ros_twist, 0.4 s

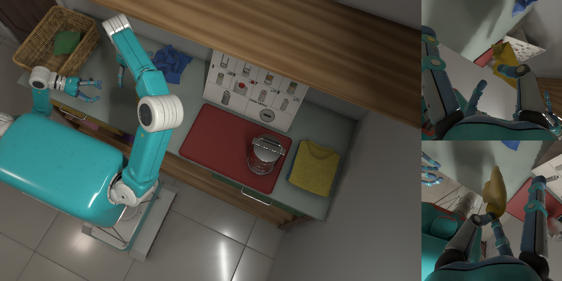R 405 -94 383, 1 0 -100, -22 -98 0, 0, tips 0 -2 123, 83 0 119, 0 5 127, -76 0 122. L 347 108 173, 32 -83 -47, 93 36 -1, 30, tips 0 22 123, 96 0 108, 0 -22 123, -90 0 114. Base. Camera -44 -583 1330, 31 14 -94, 40 -92 0

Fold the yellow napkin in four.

right_twist: {linear: {x: 0.006, y: -0.010, z: -0.001}, angular: {x: 0.01, y: -0.01, z: -0.28}}
right_gripper: {position: 0.000}
right_thumb: {thumb_x: 0.000, thumb_y: 0.000, thumb_z: 0.000}
right_index: {index_x: 0.000, index_y: 0.000, index_z: 0.000}
right_middle: {middle_x: 0.000, middle_y: 0.000, middle_z: 0.000}
right_ring: {ring_x: 0.000, ring_y: 0.000, ring_z: 0.000}
left_twist: {linear: {x: 0.000, y: 0.000, z: 0.000}, angular: {x: 0.00, y: 0.00, z: 0.00}}
left_gripper: {position: 0.030}
left_thumb: {thumb_x: 0.000, thumb_y: 0.000, thumb_z: 0.000}
left_index: {index_x: 0.000, index_y: 0.000, index_z: 0.000}
left_middle: {middle_x: 0.000, middle_y: 0.000, middle_z: 0.000}
left_ring: {ring_x: 0.000, ring_y: 0.000, ring_z: 0.000}
cmd_vel: {linear: {x: 0.000, y: 0.000}, angular: {z: 0.000}}
